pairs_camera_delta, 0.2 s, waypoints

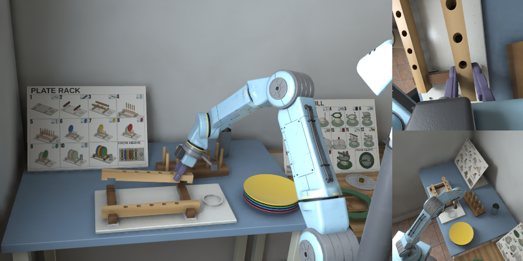R -61 147 1407, -50 85 18, -23 -33 92, 23. Camera 1638, 6 -91 -40

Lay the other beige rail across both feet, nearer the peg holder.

position x=+1 y=+4 z=+1 rotation rx=-0.2 ry=-0.1 rz=+0.1 grip=-23
